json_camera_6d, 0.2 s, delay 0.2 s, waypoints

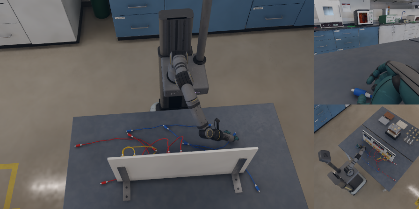R 445 176 1709, 48 -12 87, 78 51 -36, 14, tips 14 21 90, 14 58 91, 5 37 63. Base. Camera 1574, -3 -54 -84
{"arm": {"position": [0.445, 0.176, 1.709], "rotation": [0.398, -0.853, -0.338, 0.784, 0.508, -0.356], "gripper": 0.014, "thumb": [0.014, 0.021, 0.090], "index": [0.014, 0.058, 0.091], "middle": [0.005, 0.037, 0.063]}, "base": [0.000, 0.000, 0.000]}

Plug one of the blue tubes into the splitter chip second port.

{"arm": {"position": [0.458, 0.186, 1.730], "rotation": [0.399, -0.852, -0.339, 0.783, 0.509, -0.357], "gripper": 0.015, "thumb": [0.014, 0.021, 0.090], "index": [0.014, 0.059, 0.091], "middle": [0.005, 0.037, 0.063]}, "base": [0.000, 0.000, 0.000]}
